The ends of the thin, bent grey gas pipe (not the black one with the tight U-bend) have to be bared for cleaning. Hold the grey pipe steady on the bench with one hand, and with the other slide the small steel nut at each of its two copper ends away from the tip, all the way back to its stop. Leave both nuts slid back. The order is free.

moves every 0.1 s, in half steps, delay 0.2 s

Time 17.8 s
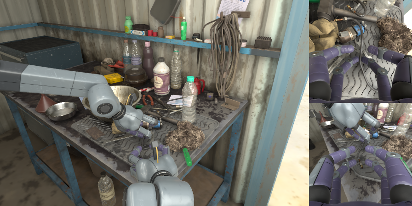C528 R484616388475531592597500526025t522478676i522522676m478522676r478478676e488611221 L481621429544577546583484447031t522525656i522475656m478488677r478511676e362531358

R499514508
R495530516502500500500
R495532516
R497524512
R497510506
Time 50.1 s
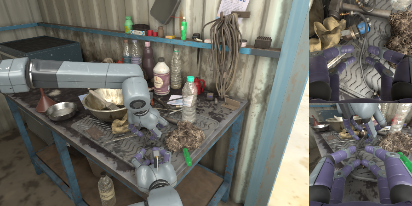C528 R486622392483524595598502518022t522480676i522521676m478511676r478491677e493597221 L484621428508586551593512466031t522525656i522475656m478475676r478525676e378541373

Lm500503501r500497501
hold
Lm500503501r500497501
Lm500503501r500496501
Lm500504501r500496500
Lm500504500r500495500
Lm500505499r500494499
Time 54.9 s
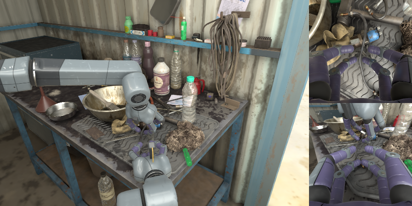C528 R483622400483524595598502517022t522480676i522521676m478510676r478492676e489593229 L480621437502586550594515469031t522525656i522475656m478480675r478515674e379541374

Lr500506501
Lr500506501
Lm500499500r500505501
hold
Lr500502500
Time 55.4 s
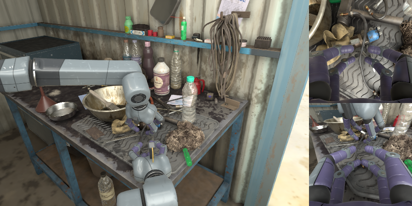C528 R483622400483524595598502517022t522480676i522521676m478510676r478492676e489593229 L480621437502586550594515469031t522525656i522475656m478475676r478523676e379541374

L500498498
L500484496
L502464496
L509448505
L516442521500498498500e509510507
Rm500499500r500498500 L526456544500496498500
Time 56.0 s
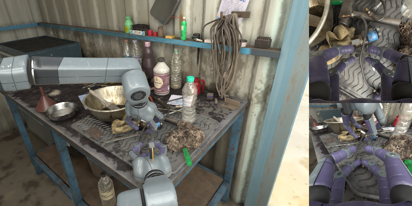C528 R483622400483524595598502517022t522480676i522521676m478510676r478492676e489593229 L480616437502586551594516469031t522525656i522475656m478475676r478525676e379540373

L534472565500496496500
Rm500499499 L535486575500496496500
Rm500499499 L533494579502494496500
Rm500499499 L531506582502494496500
L529516582501496494500
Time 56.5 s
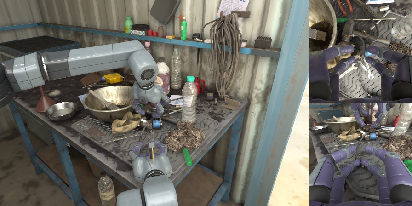C528 R483622400483524595598502517022t522480676i522521676m478509676r478490676e489594229 L488607452503587549595513473031t522525656i522475656m478475676r478525676e390548380

L527518578503496494500
L522516570504496496500
Rm500500501r500501499 L519512557
Rm500501501 L516510545
L508506527
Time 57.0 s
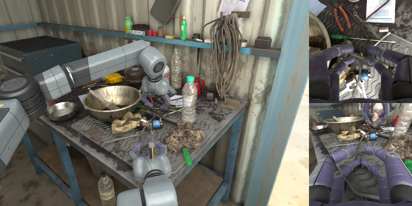C528 R483622400483524595598502517022t522480676i522521676m478509675r478490676e489594229 L495611473504587549597509477031t522525656i522475656m478475676r478525676e404565385

Rm500501501
hold
Rr500501500
Rm500498498
Rm500498498r500500501
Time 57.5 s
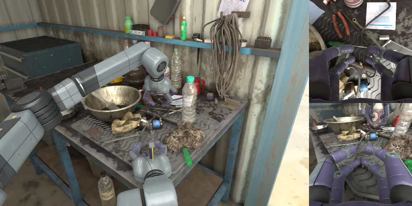C528 R483622400483524595598502517022t522480676i522521676m478511677r478491675e489593229 L497612478504587550597509477031t522525656i522475656m478475676r478525676e407571386

hold
L502498500
Rm500498499
Rm500498500
Rr500500499
